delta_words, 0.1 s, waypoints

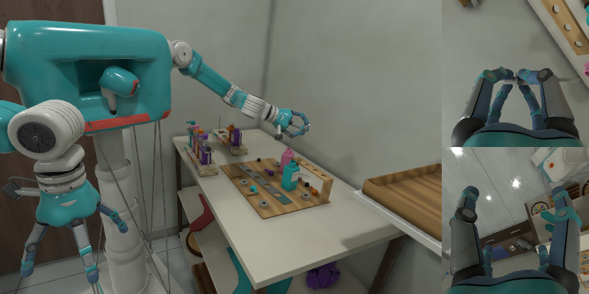R -227 328 308, 0 100 0, 75 0 66, 126, tips 0 -73 123, 72 0 123, 0 72 123, -72 0 123. L 318 273 837, 93 36 9, -34 92 -19, 17, tips 0 15 123, 13 0 122, 0 -16 123, -18 0 123. Base. Camera 542, 2 40 92, 100 -4 0

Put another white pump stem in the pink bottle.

R right 0 tipaway 0t500500500i500500500m500500500r500500500 L left 5 away 61 tipnear 16 ccw 11 tipright 15 close 14t500490495i488500493m498514493r515500493 B500500500
